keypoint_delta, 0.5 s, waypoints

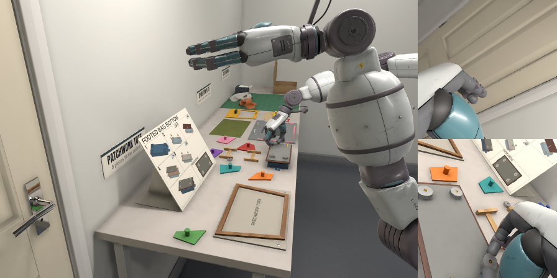R 325 589 1423, 2 100 0, -90 2 -43, 9, tips 24 36 133, 27 75 134, 9 56 79. L 19 47 671, -73 9 68, 66 -19 73, 119, tips 21 14 152, 30 -130 154, 6 -130 154. Base. Camera 636, 0 36 93, 100 1 0

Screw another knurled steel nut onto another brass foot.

R504500502490501485502500510t501507498i502494497m500500501 L499500500502501500500501502t500500500i500500500m500500500 B500500500
